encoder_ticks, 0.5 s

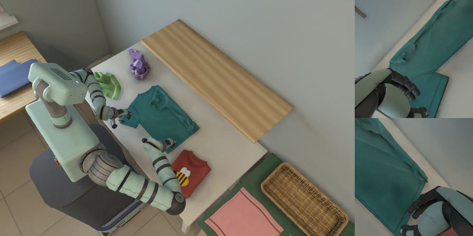R joints 38 65 -61 135 45 -92 109, 389 -205 40, 0 0 -100, 100 0 0, 22, tips 13 22 104, 18 57 105, 4 57 105. L joints 51 41 -82 139 61 -136 154, 315 95 39, 1 0 -100, -100 -9 -1, 22, tips 13 -22 104, 18 -56 105, 4 -57 105. Torso joints 238. Base. Camera 67 -651 1276, 34 39 -86, 76 -65 0
2482,2788,1358,3585,2565,1002,3285,22,13,22,104,18,57,105,4,57,105,2623,2511,1115,3631,2736,497,3802,22,13,-22,104,18,-56,105,4,-57,105,238,0,0,2048

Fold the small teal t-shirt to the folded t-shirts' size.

2457,2769,1344,3550,2500,1042,3271,22,13,22,105,18,56,105,3,56,106,2620,2510,1080,3595,2654,570,3763,22,13,-22,104,18,-56,105,4,-57,105,238,0,0,2048
